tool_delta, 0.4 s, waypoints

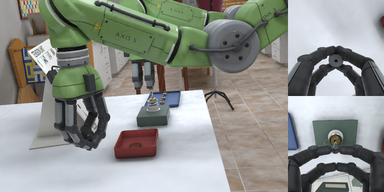R -21 250 1117, 0 100 0, -13 0 -99, 10, tips 19 -14 131, 18 12 130, -18 6 130, -18 -6 131. L -139 245 690, 0 100 0, 71 0 71, 0, tips 19 6 146, 18 -7 146, -18 -6 146, -18 6 146. Base. Camera 1262, -2 24 97, 99 10 0

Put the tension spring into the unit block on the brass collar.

R498499506500499499490t500502499i500498500m500497498r500503498 L500500500500500500501t499493497i500512495m500512495r500489495 B500501500
